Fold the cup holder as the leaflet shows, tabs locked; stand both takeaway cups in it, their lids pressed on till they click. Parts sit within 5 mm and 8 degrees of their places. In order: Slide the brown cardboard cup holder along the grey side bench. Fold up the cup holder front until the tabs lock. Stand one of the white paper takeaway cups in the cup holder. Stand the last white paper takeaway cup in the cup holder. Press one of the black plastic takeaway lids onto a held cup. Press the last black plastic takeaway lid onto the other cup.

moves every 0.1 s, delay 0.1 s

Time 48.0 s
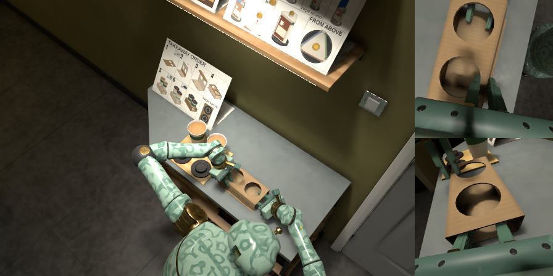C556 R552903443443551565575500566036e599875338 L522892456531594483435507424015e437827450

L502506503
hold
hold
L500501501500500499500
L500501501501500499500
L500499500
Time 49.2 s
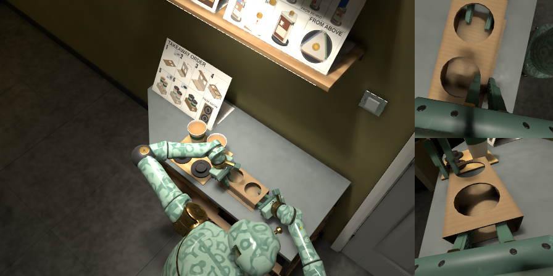C556 R552903443443551565575500566036e599875338 L522892456531594483435508425015e437826449

L499499500
L497500498
L496500496
L496500496
hold
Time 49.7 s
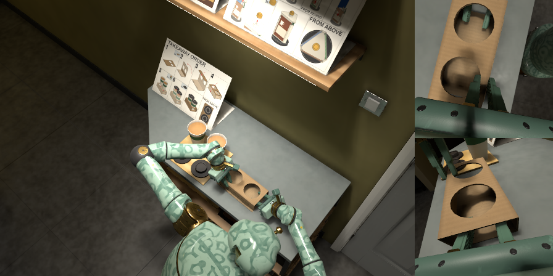C556 R552903443443551565575500566036e599875338 L521892455531593483435508425015e435825448

hold
hold
L500501501
L500504501
L500505501
L501506502
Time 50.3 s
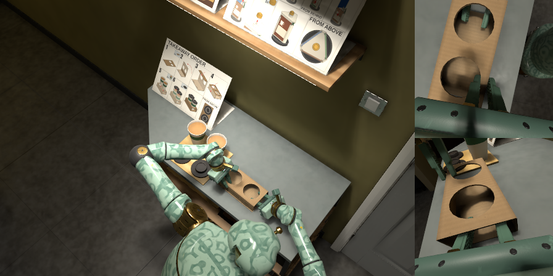C556 R552903443443551565575500566036e599875338 L521892455532593484435509425014e435824448

hold
L502505503
L502504503
L502504503
L502504503
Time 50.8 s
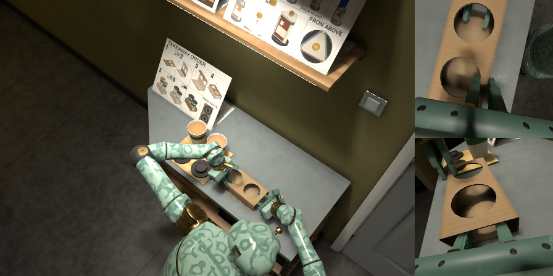C556 R551903443443551565575500566036e599875338 L521892455532593484435509424015e435825448

L503504504
L503504504
L503504504
hold
hold
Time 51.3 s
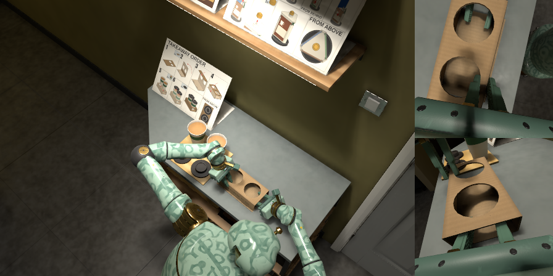C556 R551903443443551565575500566036e599875338 L522892456531593483435508424015e436826449

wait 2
L502504503
hold
L503504504
L503504504
hold
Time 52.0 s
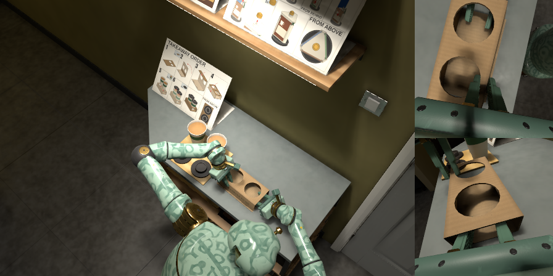C556 R551903443443551565575500566036e599875338 L522892456531594483435508424015e437826449

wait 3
L502504503
L503505504
hold
L503505504
hold
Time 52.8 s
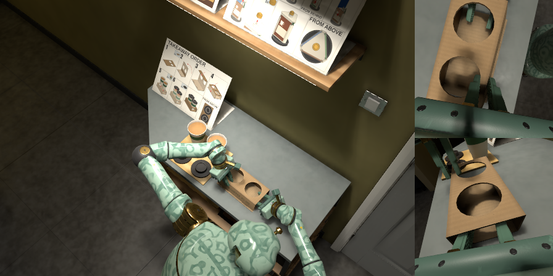C556 R551903443443551565575500566036e599875338 L523892457531594483435507424016e437827450

hold
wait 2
L501501501500500499500
L501500501501500499500
L501498501
L500497500
